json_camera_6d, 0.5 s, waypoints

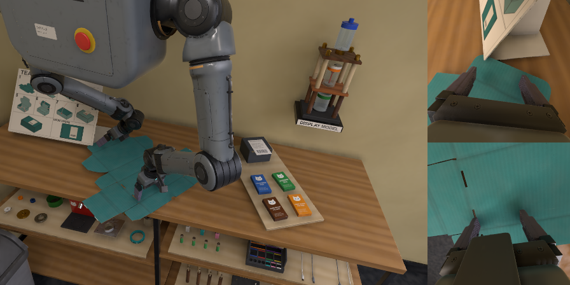R -260 191 1115, -28 67 69, 68 -37 64, 90. L -497 -14 1312, -76 40 51, 38 -36 85, 94. Base. Camera 836, 10 -82 -57
{"right": {"position": [-0.260, 0.191, 1.115], "rotation": [-0.677, -0.646, 0.353, 0.680, -0.365, 0.636], "gripper": 0.090}, "left": {"position": [-0.497, -0.014, 1.312], "rotation": [-0.527, -0.842, -0.118, 0.381, -0.358, 0.852], "gripper": 0.094}, "base": [0.000, 0.000, 0.000]}

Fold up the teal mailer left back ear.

{"right": {"position": [-0.261, 0.191, 1.115], "rotation": [-0.669, -0.653, 0.354, 0.685, -0.357, 0.635], "gripper": 0.090}, "left": {"position": [-0.497, -0.014, 1.312], "rotation": [-0.527, -0.842, -0.116, 0.381, -0.357, 0.853], "gripper": 0.094}, "base": [0.000, 0.000, 0.000]}
